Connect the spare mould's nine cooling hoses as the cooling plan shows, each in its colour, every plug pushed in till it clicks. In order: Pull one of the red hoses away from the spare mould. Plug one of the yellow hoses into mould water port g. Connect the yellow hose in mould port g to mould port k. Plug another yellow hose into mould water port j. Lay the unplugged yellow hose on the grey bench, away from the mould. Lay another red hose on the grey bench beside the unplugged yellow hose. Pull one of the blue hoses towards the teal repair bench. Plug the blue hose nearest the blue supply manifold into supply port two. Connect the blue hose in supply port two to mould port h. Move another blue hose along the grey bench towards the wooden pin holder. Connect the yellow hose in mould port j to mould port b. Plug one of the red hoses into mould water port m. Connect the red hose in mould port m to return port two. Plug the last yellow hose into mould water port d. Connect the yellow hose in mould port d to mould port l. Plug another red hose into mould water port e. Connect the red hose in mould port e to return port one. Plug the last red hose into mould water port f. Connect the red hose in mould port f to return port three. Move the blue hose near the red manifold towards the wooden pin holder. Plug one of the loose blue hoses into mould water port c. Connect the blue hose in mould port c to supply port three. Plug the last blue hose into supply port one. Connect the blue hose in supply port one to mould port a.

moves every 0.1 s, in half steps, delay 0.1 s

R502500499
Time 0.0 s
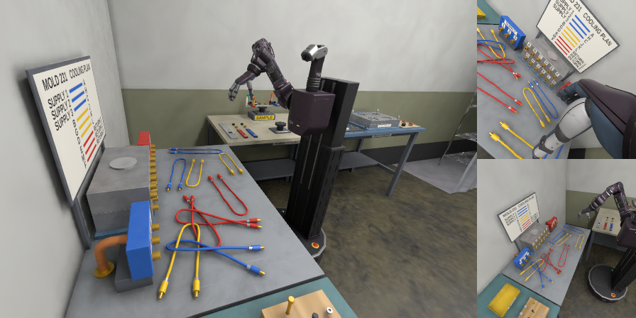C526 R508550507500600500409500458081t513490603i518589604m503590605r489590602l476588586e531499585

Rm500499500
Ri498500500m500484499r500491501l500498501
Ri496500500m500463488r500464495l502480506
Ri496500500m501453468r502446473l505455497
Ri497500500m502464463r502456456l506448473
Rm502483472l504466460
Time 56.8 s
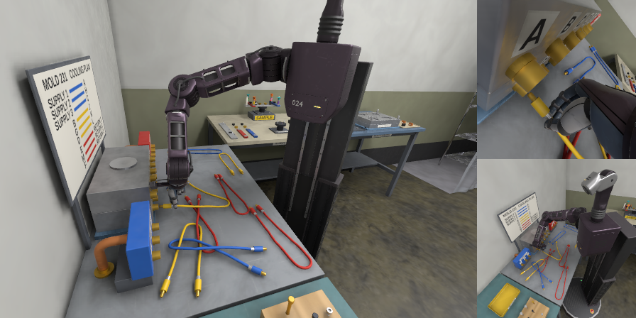C526 R449631417506599491462511592006t512525605i519546605m504542606r491536546l481536542e458535444

R492498497
hold
Rt502518494m500491495
Rt502521494i499495498m500490495
Rt502523492i499494497m500489494
R497498499500498500500t503526490i499492497m500487493
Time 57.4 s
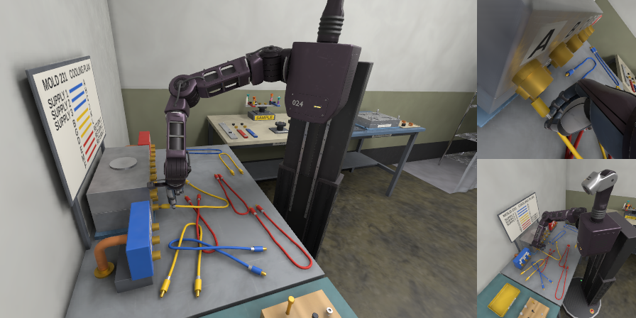C526 R448631417506599491462511592006t512525605i519545605m504542606r491536546l481536542e458535444

R487496501501490497500t503528488i499491496m500486492
R475496502503482497500t503529488
R471496497502484499500i498491496m498485492
R471496493
R470496486t503530487i498491496
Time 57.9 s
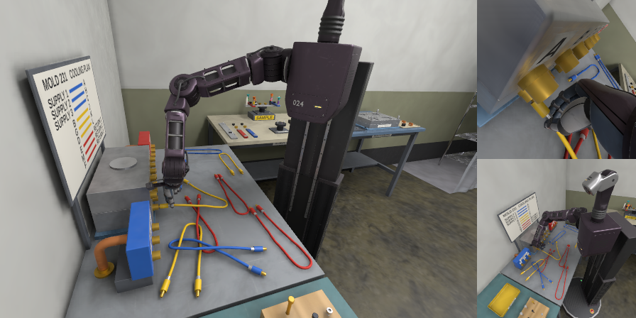C526 R446631418509599494453510588006t513525606i519545604m505542607r491536546l481536542e457535444

R467498483
Ri499491496m498486491
hold
hold
R482500492498502501500t503531488l500500501
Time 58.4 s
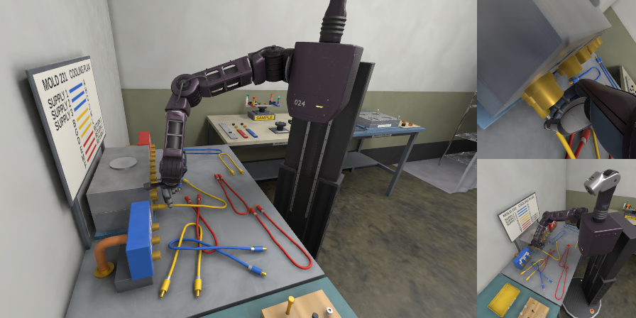C526 R445630417510599494452510587006t513524606i518544604m506541606r491536546l481536542e458535443

R490500496500500500500t502523492i500497498m499494495r500500501
R497500499t500508497i501507501m500507499r500499503l501499503
R503500503t500497499i501513501m500517500r500498507l501497506
R503498503t500494499i501514501m500518499r500499505l501498504
R502494504t501493499i501511500m499513499
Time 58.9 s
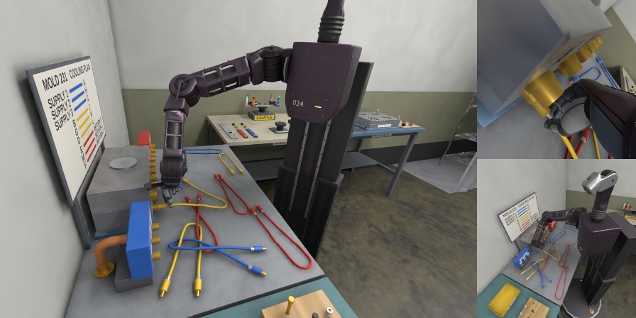C526 R445630417510599494452510587011t512525605i519550605m506547606r492535550l482534545e457535444

R503484503i501504500m499505499r500500502l500500501
R503472507500504500500t500499500m499500500l500499502
R508464529501522502500i500499500
R518466558500542504500r500500502l500500502e485468543
R530478587503562507500t500501500e488472548
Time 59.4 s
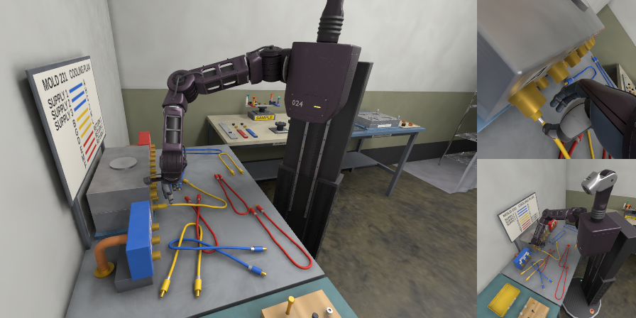C526 R445625420509599493458510590028t513519604i520559605m505559605r492534554l482532549e456532448

R539490605508576510500e493484561
R542498612511584511500e499496570
R542500610512584508500e502498573
R540508607515582505500
R536520598516574502500
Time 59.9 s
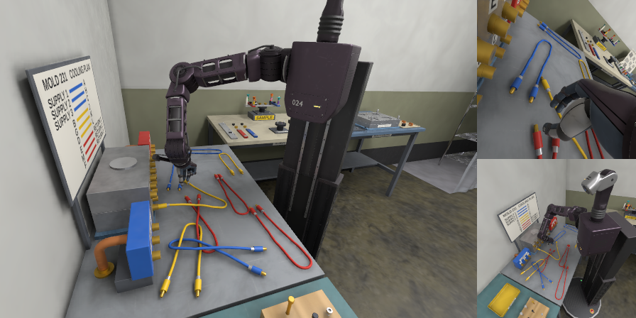C526 R454623446497600497523503597027t513520604i520559605m505559605r492534556l482533550e454527465

R524530568515550500500
R514536538512528497500
R508526514507512497500
hold
R502500499500500500500
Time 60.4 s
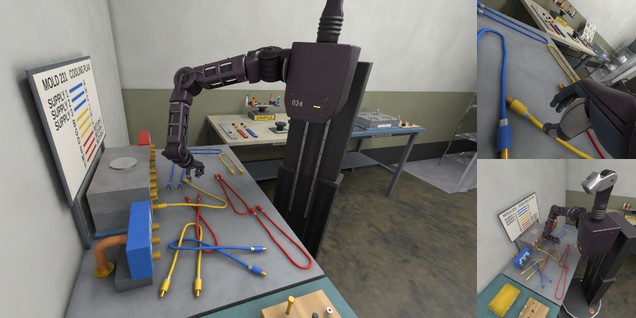C526 R459630463498599510560493580027t513520604i520559605m505559605r492534556l482533550e456532470

hold
R501500502
R494506507
R484514513
R477522518
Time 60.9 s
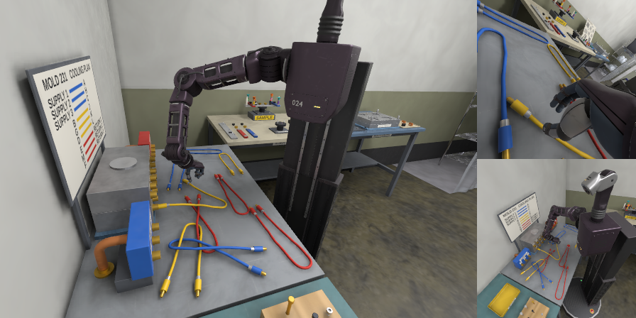C526 R459631463499599510560493580027t513520604i520559605m505559605r492534556l482533550e456532470

R476526516501500502500
R487528510
R497526503
R500522500
R502516499
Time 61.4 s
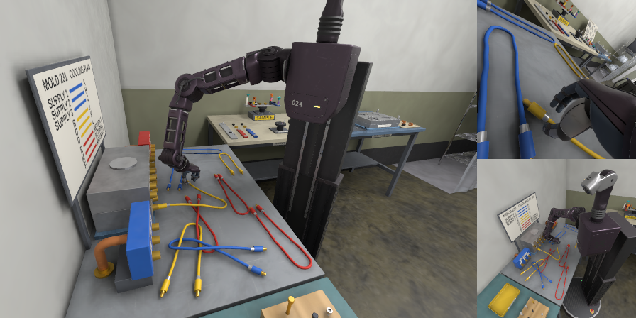C526 R454637467498599510560493580027t513520604i520559605m505559605r492534556l482533550e457537467

R502508499
hold
hold
R502502499
Rt500504500i500496500m500495500
hold
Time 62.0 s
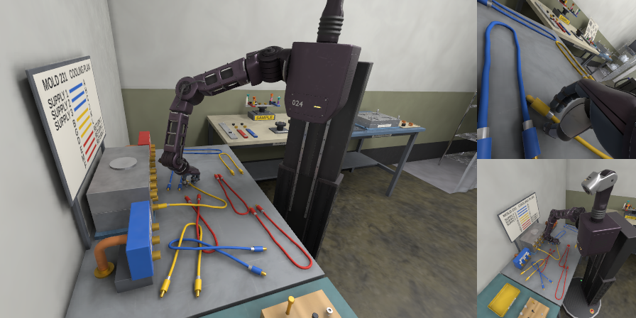C526 R454640467498599510560493580026t513520604i520559605m505558605r492534556l482533550e458539466

Ri500496500m500495500
Rt500504500i500496500m500495500
Rt500504500i500496500m500495500
Rt500504500i500496500m500495500
Rt500505500i500496500m500495500
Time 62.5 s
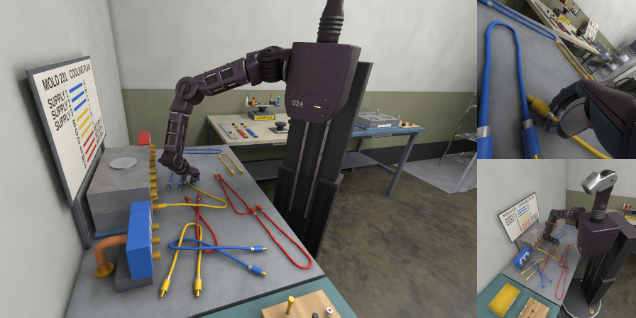C526 R454640466498599510560493580016t513523605i520552605m505550605r492534556l482533550e458539466

Rt499505500i500496500m500495500
Rt499506500i500496500m500495500
Rt500502500i500499500m500499500
R503504501t500512496i499494498m500495497r500500499l501500499
Rt502522492i498490496m499491495r500500497l501500498
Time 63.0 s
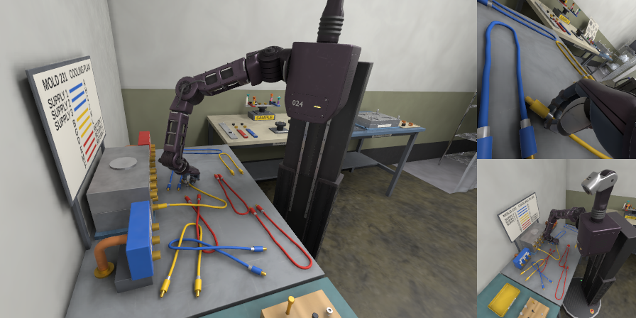C526 R454640466498599510560493580010t513525605i520549606m505545606r492534556l482533550e458539466

Rt502528489i497487495m499488494
R503500501l501500498
R504500500r500500498l501500498
R513498495m499488494r500500498
R522494486r500500498l500500498
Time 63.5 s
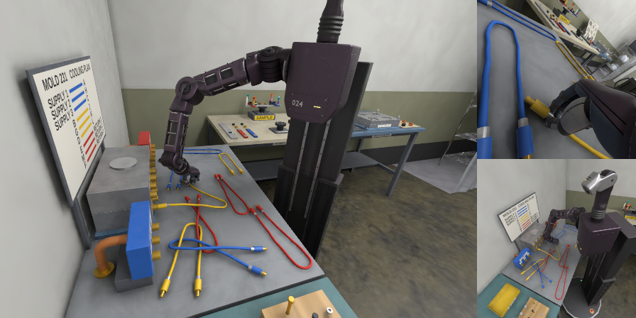C526 R454640466498599510560493580006t513527605i519547605m505545605r492534552l483533547e458539466

R532484478r500500498l500500498
R535470475499500503500i498488496r500500498
R524446484495500509500t501520493i499491497m497491496r500500498l500500498
R506428493493496509500t501522492i499490496m497489495r500501498
R483430501488478507500t502525490i498488495m497488494l500501499
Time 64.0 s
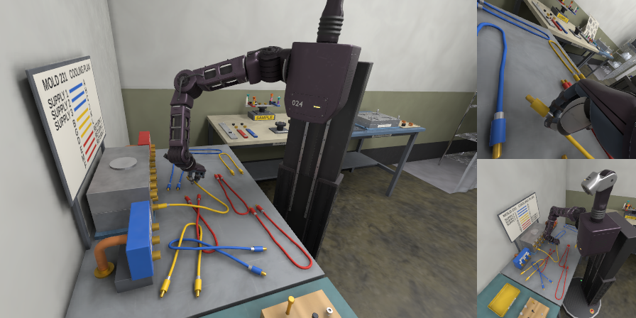C526 R461631462494599508559497580006t513527605i519547606m506545606r492534549l482533545e456533469

R463440500484458504500t502527489i498488495m498487493l500501499
R452462500485446500500t502528488r500501499
R450482499488442496500l500501499
R451492497490438498500t502526490
R459496495492436497500t502528488r499501499
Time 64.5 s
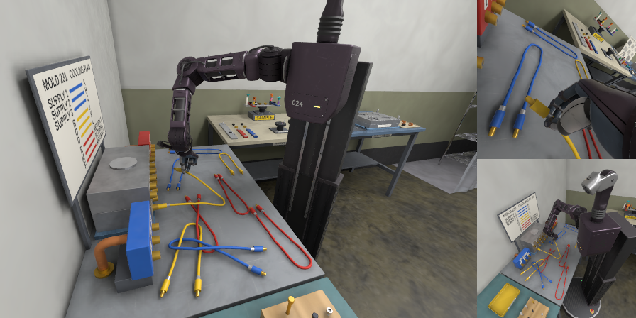C526 R450620461493599492521509597006t513527605i521546605m506545606r492535548l482534543e457523480

R470496495497436497500m498486492
R476498495497438499500i496488495
R480510493497440497500
R482524492495444493500
R481540491492464490500e501520493
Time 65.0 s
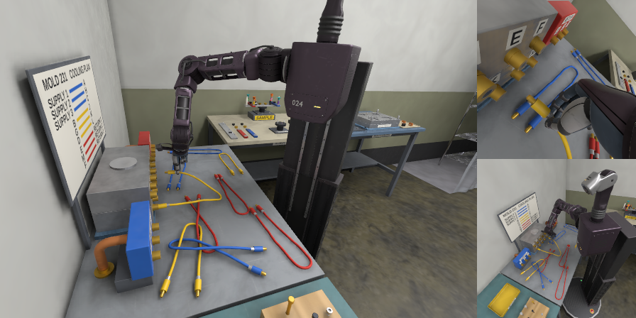C526 R442622460503599487465513593006t512527605i519547606m504544606r491536547l482535543e457522483

R481548491492486490500e500526485
R481536491493498494500
R483518490497500497500
R491506493
hold
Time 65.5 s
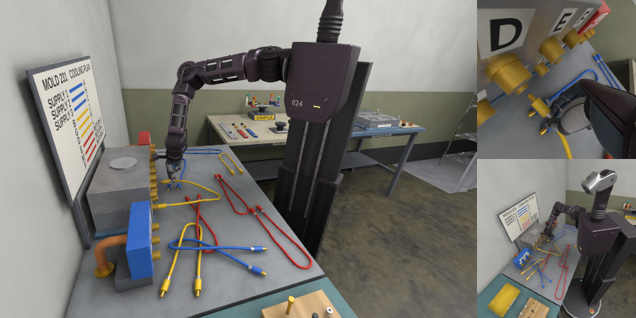C526 R437630457511598482456521588006t512527605i518547606m504543606r491536547l482535543e457527480

hold
hold
hold
hold
hold
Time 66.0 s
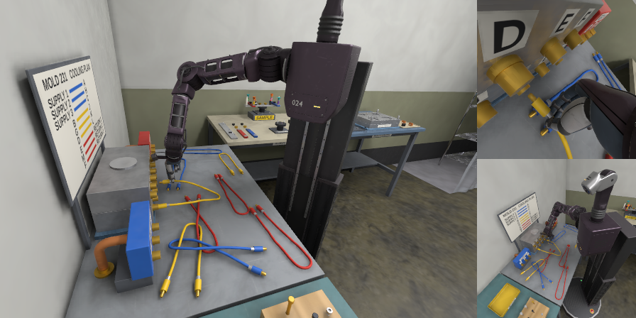C526 R437630457511598482456521588006t512527605i518547606m504543606r491536547l482535543e457527479

hold
R498496496
R495494493
R492496492
R493498494
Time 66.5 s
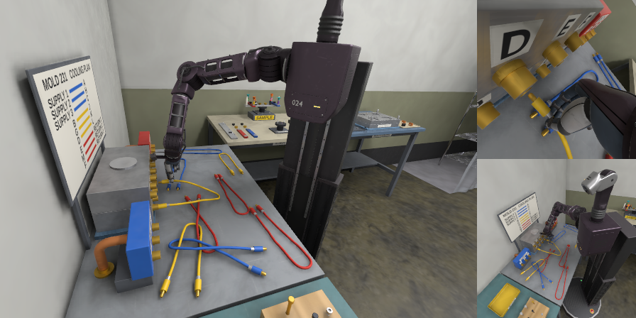C526 R436630457511598483456521588006t512527605i518547606m504543606r491536547l482535543e457527479

R491498495
R492498497t503524491i499488496m500489494
R497498497t502518494i500492497m501492496
Rt501516495m500493496
Rt501520493i499491496m498491495
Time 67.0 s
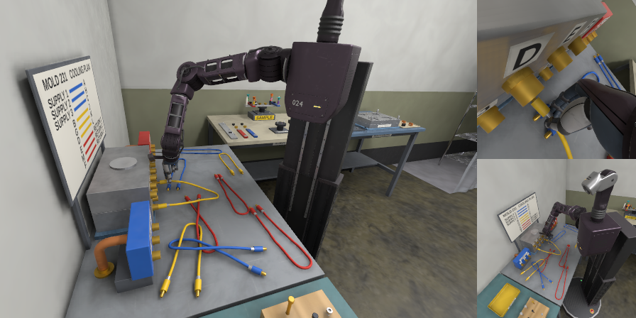C526 R434630456511598483456521588006t514527605i519547606m507544606r491536547l482535543e457527478

Rt501522492i499490496m498490495
Rt501524491i498489496m498489494
Rt502527489i498488495m497488493
Rt502529488i497487495m496487493
hold
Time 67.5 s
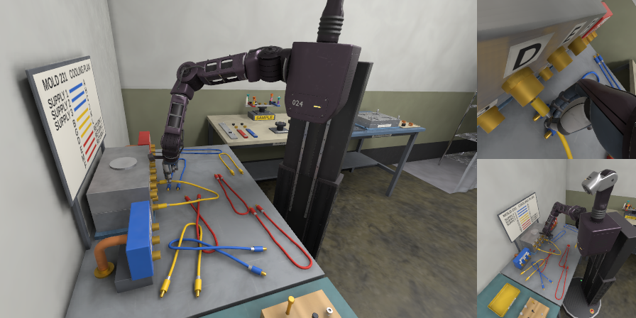C526 R434630456511598483456521588006t513527605i520546606m506543606r491536547l482535543e457527478

hold
R492498497499500503500i498487494
R484500494499502503500
R477500492499502503500
R476500488499502503500
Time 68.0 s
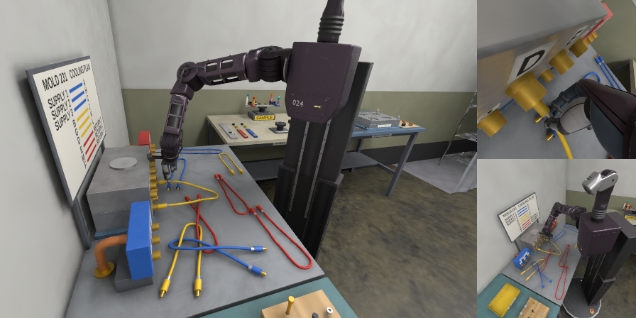C526 R433630456511598482457520588006t514526605i519546606m507543606r491536547l482535543e457528477

R474498485
R471498482
R472498484
hold
hold
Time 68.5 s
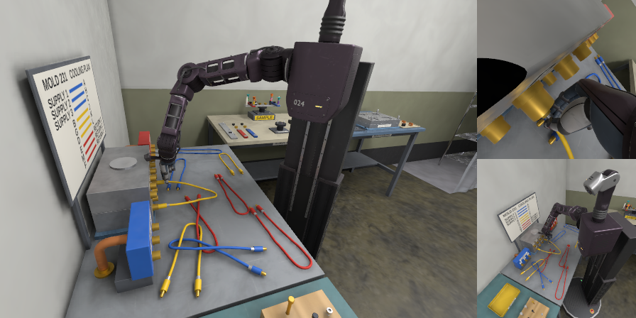C526 R431630455511598483458520588006t514526606i519545605m507543606r491536547l482535543e456529476

R483498490499500503500t502529488i498488495
R491498495500500500500t501519493i500496498m498495495r500499502l500500501
R498500501t499504498i501507500m499507499r500499503l500499502
R503500503t499495499i501513500m499516500r500499505l500499505
R504498505t500493499i501514500m499516500r500499504
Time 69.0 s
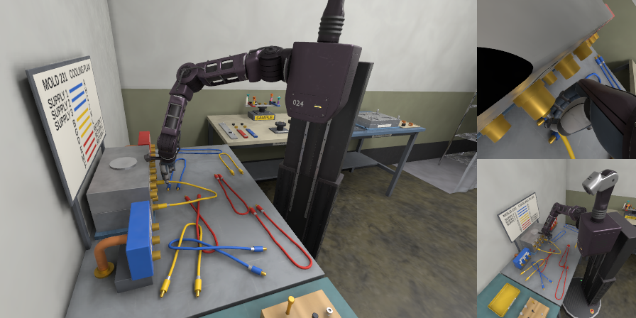C526 R432630455511598483457520588009t513526605i519548605m506546605r491535549l482534544e456528476

R504496505t500493499m499511500
R503486503i500503500m499503499r500500502
R503472503t500499500l500500501
R503450507t500501500i500499500r500500502
R508430508
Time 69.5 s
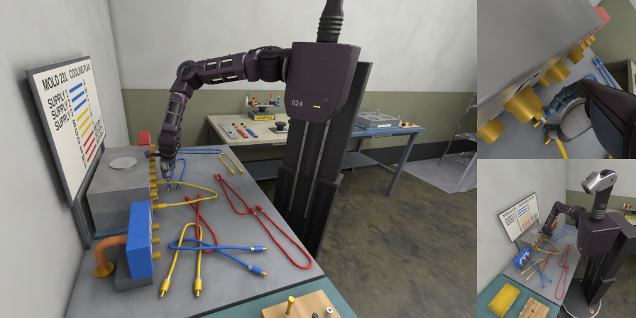C526 R432626457511598483457520588028t512518604i520559605m505559605r491535553l481534548e457526479

R516414508l501500501
R525406509r500500501
R525420507
R521438504r500499501l500499501
R512466502
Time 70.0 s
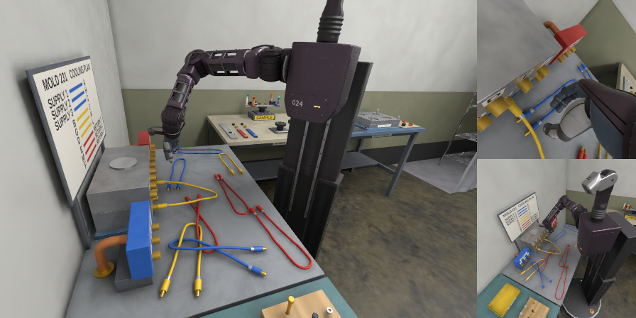C526 R436605459510598483457520588027t513520604i520559605m505559605r491534555l482534549e461517494

R504488500
hold
hold
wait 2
R503500497
hold
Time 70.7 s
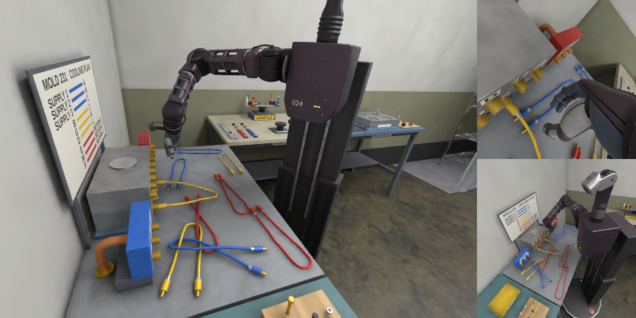C526 R437602459511598483457520588027t513520604i520559605m505559605r491533556l482533550e463515497

hold
hold
B496499500
B484495501
B469490503
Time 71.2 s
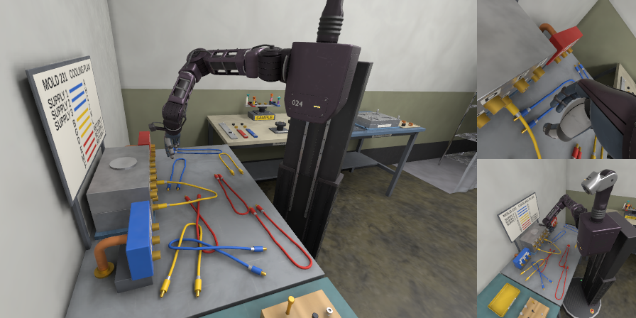C526 R437603460511598483457520588027t513520604i520559605m505559605r491533556l482533550e463515497

B458487504
B454486504
B461488503
B474492502
hold
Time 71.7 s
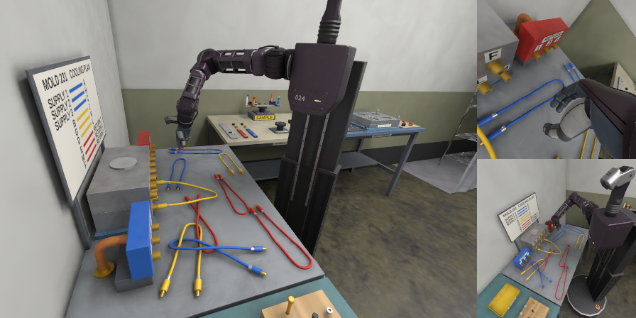C526 R445602481511598482456521588027t513520604i520559605m505559605r491533556l482533550e469515516

hold
hold
hold
hold
hold
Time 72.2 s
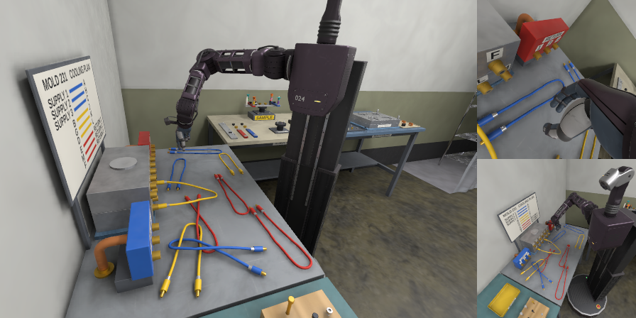C526 R444602480511598483456520588027t513520604i520559605m505559605r491533556l482533550e469515518

hold
R500498496
hold
hold
R532486510
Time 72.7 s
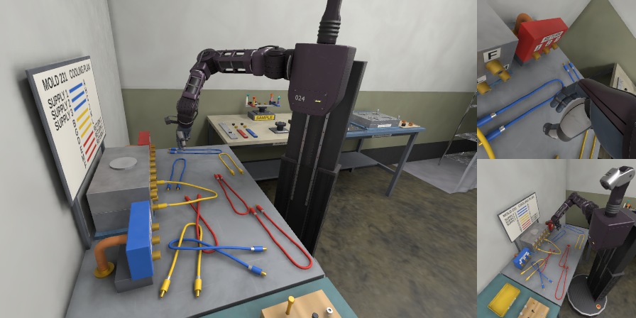C526 R444602480511598483456520588027t513520604i520559605m505559605r491533556l482533550e470515518

R563474521
R573470524
R566474522
R565474521
R569472521
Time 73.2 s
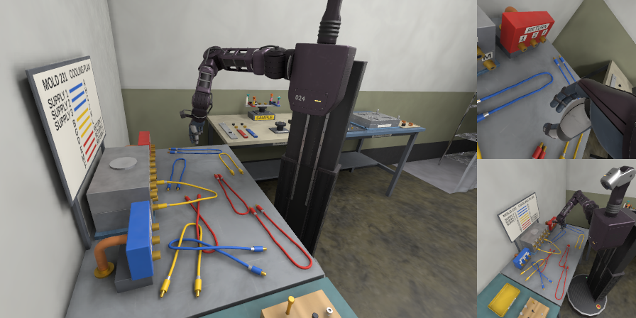C526 R459596485511598483456520588027t513520604i520559605m505559605r491533556l482533550e475513526

R557476517e511456511
R529488507
R509498501
hold
hold
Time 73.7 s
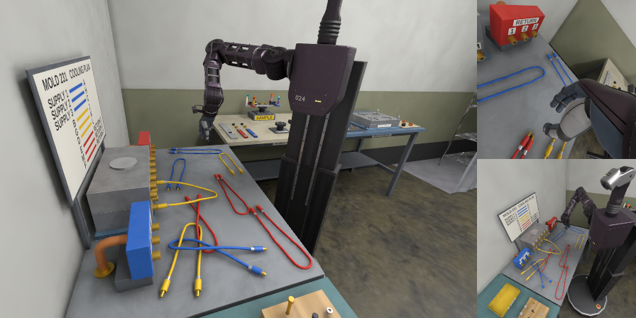C526 R468592489511598483456520588027t513520604i520559605m505559605r491533556l482533550e477506529

hold
hold
R506500498500502500500
R510504498497508497500
R519510499492518497500
R529514501489530494500
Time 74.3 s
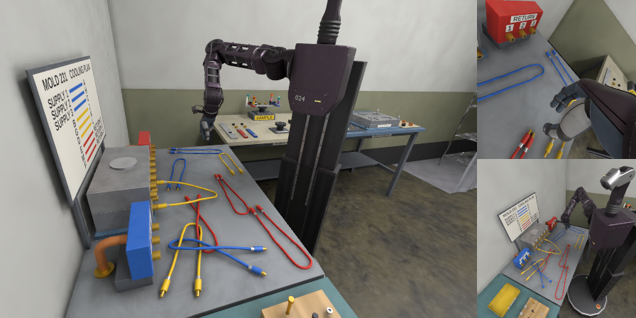C526 R470593489511597481460522589027t513520604i520559605m505559605r491533556l482533550e477506529

R538516502486540493500
R545518503484552492500
R553520502482564488500e506488504
R560518503483576485500e505484502
R564516504487590484500e506484504
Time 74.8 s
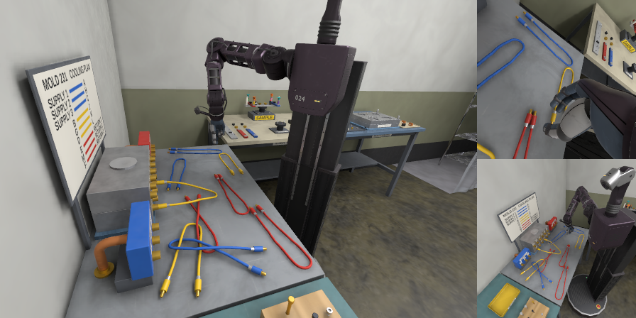C526 R481598489505593463506537593027t513520604i520559605m505559605r491533556l482533550e478504530

R567512505492600482500e506484504
R567508505496610480500e509484507
R565504505502620478500e509480505
R563498506507630475500e508476503
R556494505513634473500e507476501
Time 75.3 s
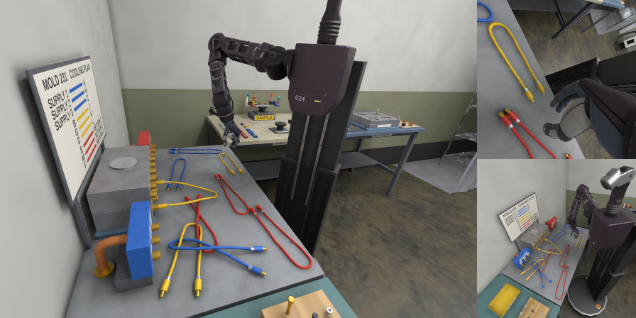C526 R497600491482592466586532541027t513520604i520559605m505559605r491533556l482533550e480500532

R547492504518636471500e507476501
R538492504520640470500e506478500
R528490504523640471500e506478500
R515490505523638473500
R505490507523636473500e502478495
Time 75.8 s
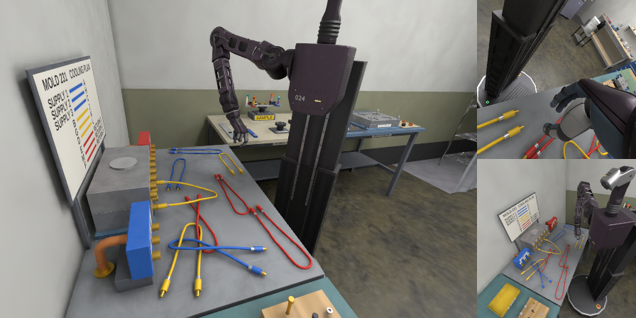C526 R507598494490599507570512429027t513520604i520559605m505559605r491533556l482533550e482493532

R496490510520632476500e505480496
R486490514518626482500e505480496
R480492519516618487500e502482495
R473490524511606491500e501482493
R470490528509596496500e502482495
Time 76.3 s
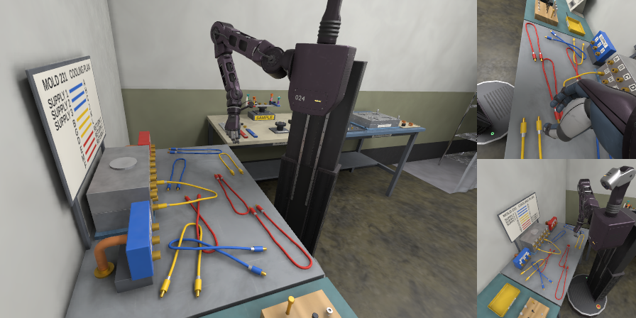C526 R505596499525596515466523409027t513520604i520559605m505559605r491533556l482533550e483487530

R471490529506584500500e502486495
R473490529505572502500e500488494
R475490528503560503500e500488494
R481492523503546503500e500492496
R487494516503532503500e501494497
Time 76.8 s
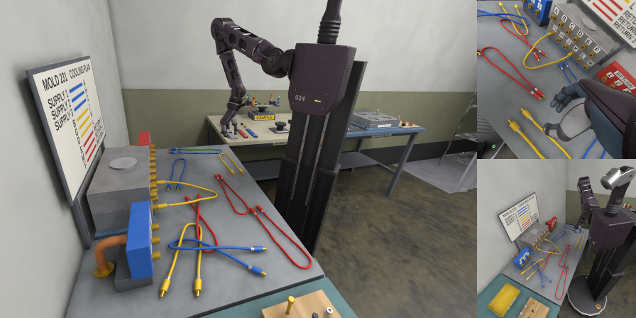C526 R497593507531595500417527452027t512520604i520559605m505559605r491533556l482533550e483483529

R494496507502516504500e499498498
R498498501501506502500
hold
hold
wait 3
R500500496
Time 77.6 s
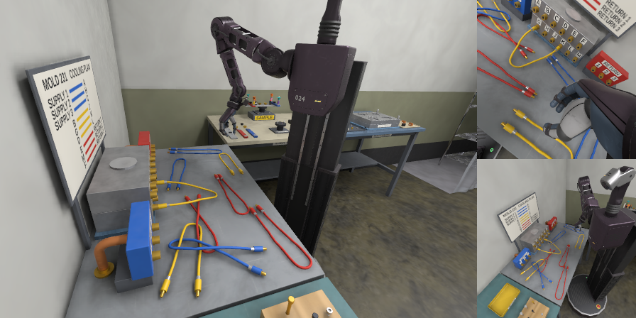C526 R496593509529596497411526462027t513520604i520559605m505559605r491533556l482533550e483482528

hold
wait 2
R503526497499500507500
R503558497496500517500
R504592498494498528500
R504612500494498533500
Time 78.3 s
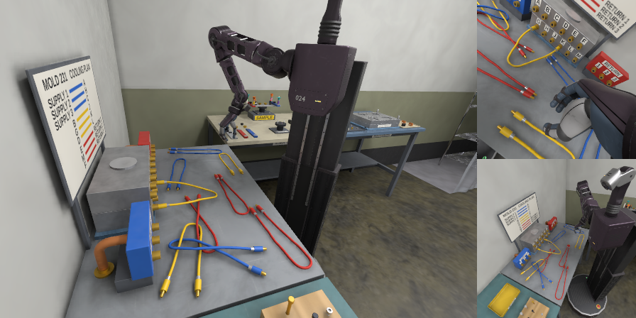C526 R496601508521598495410518461027t512520604i520559605m505559605r491533556l482533550e480491529

R506614498494500533500
R507604495495500530500e501656471
R507584495498500520500e518612486
R506558500500502511500e521566498
R502530499
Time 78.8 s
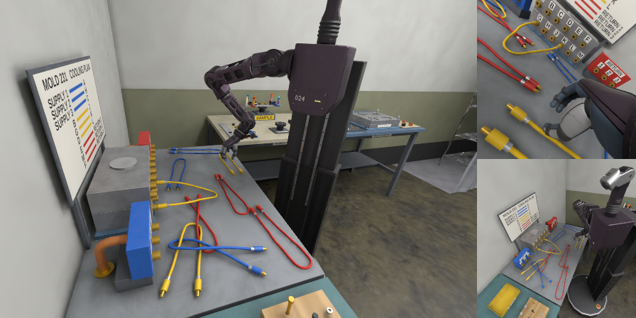C526 R496627508498600490408494460027t512520604i520559605m505559605r491533556l482533550e477532524

R502510499501500502500
R499500498
hold
hold
hold
R508514482
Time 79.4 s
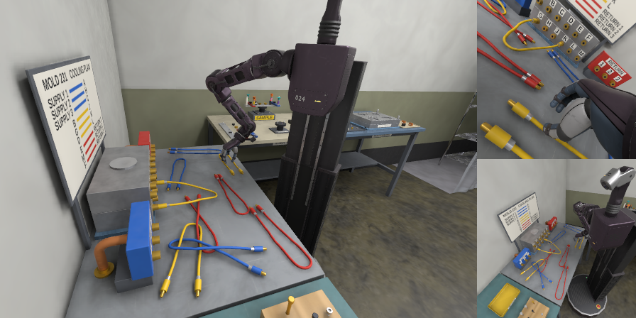C526 R496630508496599491408493460027t512520604i520559605m505559605r491533556l482533550e478536524

R515530468500498500500e514530498
R513534473e519530503
R508532488e518524506
R504528494e514522503
R501524497e512516502
